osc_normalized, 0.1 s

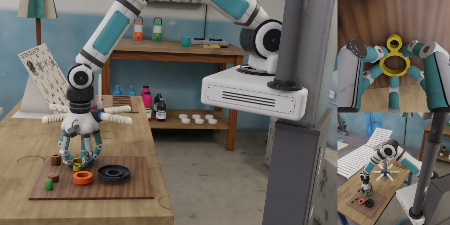R 457 388 16, 0 0 -100, 90 -43 0, 43, tips 0 -29 146, 30 -9 147, 18 25 145, -16 23 147, -26 -8 146. Base. Camera -267 1235 482, 44 -85 -27, -88 -47 6

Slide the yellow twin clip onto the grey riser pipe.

[0.011, -0.013, 0.079, -0.005, 0.001, 0.027, 0.65, 0.000, -0.007, 0.006, 0.000, 0.000, 0.000, 0.000, 0.000, 0.000, 0.001, 0.007, 0.007, -0.012, -0.004, 0.006, 0.000, 0.000, 0.000]
